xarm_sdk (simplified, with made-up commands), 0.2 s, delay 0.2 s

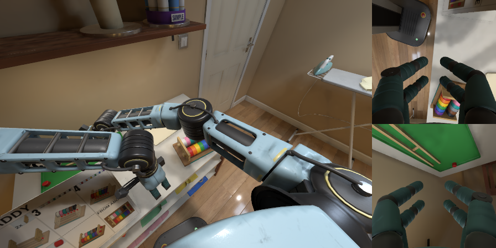R 579 237 994, 35 68 -64, -89 45 0, 33, tips 18 -24 131, 19 24 131, -19 24 131, -19 -24 131. L 293 4 995, 0 0 -100, 94 34 0, 18, tips 19 17 130, 19 -17 131, -19 -17 131, -19 18 131. Base. Camera 126 -32 1446, 62 -28 -74, -41 -91 0
right.set_servo_cartesian([579.2, 237.1, 993.7, 179.6, 50.1, -117.3])
right.set_gripper_position(249)
right.move_thumb(18.3, -24.4, 131.0)
right.move_index(18.6, 24.5, 131.1)
right.move_middle(-18.6, 24.3, 131.2)
right.move_ring(-18.6, -24.5, 131.0)
left.set_servo_cartesian([292.7, 3.9, 994.8, 179.9, -0.1, 110.1])
left.set_gripper_position(135)
left.move_thumb(18.7, 16.9, 130.5)
left.move_index(18.6, -17.0, 130.7)
left.move_middle(-18.6, -17.2, 130.9)
left.move_ring(-18.6, 17.7, 130.5)
base.move(0.0, 0.0, 0.0)

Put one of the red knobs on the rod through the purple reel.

right.set_servo_cartesian([579.4, 236.7, 944.2, 179.6, 50.1, -117.3])
right.set_gripper_position(248)
right.move_index(18.6, 24.6, 131.2)
right.move_middle(-18.6, 24.9, 131.2)
right.move_ring(-18.6, -24.8, 131.1)
left.set_servo_cartesian([293.4, 3.6, 946.0, 179.9, -0.1, 110.1])
left.set_gripper_position(134)
left.move_thumb(18.8, 16.2, 130.4)
left.move_index(18.6, -17.1, 130.7)
left.move_middle(-18.6, -17.3, 130.9)
left.move_ring(-18.6, 17.8, 130.5)
base.move(-0.1, -0.1, 0.0)
